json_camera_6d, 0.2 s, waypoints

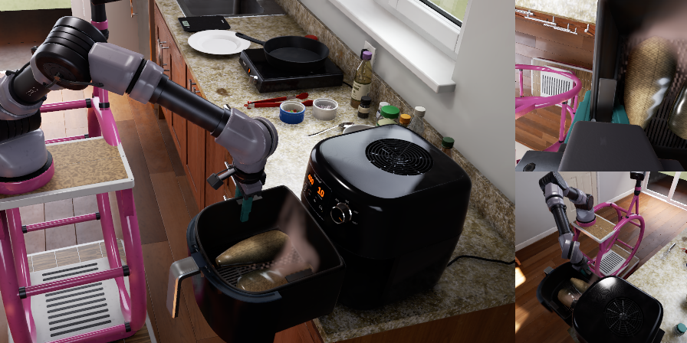R -38 93 1402, -11 65 75, 42 72 -55, 23. Camera 1041, 6 -82 -57
{"arm": {"position": [-0.038, 0.093, 1.402], "rotation": [0.901, -0.254, 0.351, 0.419, 0.719, -0.555], "gripper": 0.023}}

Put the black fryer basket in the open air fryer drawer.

{"arm": {"position": [-0.040, 0.099, 1.411], "rotation": [0.905, -0.252, 0.342, 0.410, 0.726, -0.551], "gripper": 0.017}}
